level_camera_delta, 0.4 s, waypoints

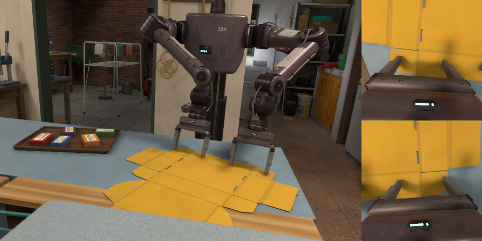R 51 383 986, -17 94 -30, -87 0 50, 110. L 252 383 871, -17 94 -31, -87 0 49, 110. Base. Camera 1200, 1 26 96, 100 -6 0

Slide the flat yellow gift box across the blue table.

R483504541501491500501 L493504558501492499501 B500500500
